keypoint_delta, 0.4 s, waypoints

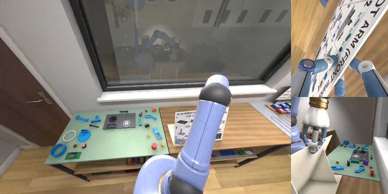R 433 569 464, 0 98 -20, -8 20 98, 0, tips 0 -11 145, 5 3 146, -5 3 146. Base. Camera 1623, 0 66 75, 100 0 0

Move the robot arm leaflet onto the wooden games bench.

R498511522501498489501501499t500513493i482490487m518490487 B500500500
